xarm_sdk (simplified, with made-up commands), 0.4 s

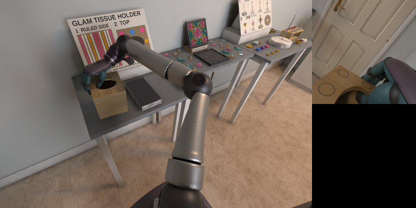R 565 67 163, -11 43 -90, -7 90 44, 0, tips 17 41 123, 22 59 125, 5 55 125, -13 52 121, -28 53 109. Base. Camera 11 109 578, 59 -38 -71, -54 -84 0
arm.set_servo_cartesian([564.9, 66.8, 163.5, 154.0, -3.9, -173.6])
arm.set_gripper_position(4)
arm.move_thumb(16.8, 41.2, 123.4)
arm.move_index(21.8, 58.6, 125.0)
arm.move_middle(5.2, 54.6, 125.2)
arm.move_ring(-12.7, 51.6, 121.2)
arm.move_little(-27.9, 53.3, 108.5)
base.move(0.0, 0.0, 0.0)

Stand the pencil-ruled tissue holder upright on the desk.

arm.set_servo_cartesian([576.2, 66.0, 145.3, 151.7, -16.6, -173.2])
arm.set_gripper_position(0)
arm.move_thumb(13.0, 66.6, 111.3)
arm.move_index(19.9, 41.0, 117.9)
arm.move_middle(5.1, 44.5, 120.0)
arm.move_ring(-11.7, 47.5, 119.4)
arm.move_little(-25.9, 52.4, 108.6)
base.move(-0.1, -0.1, 0.0)
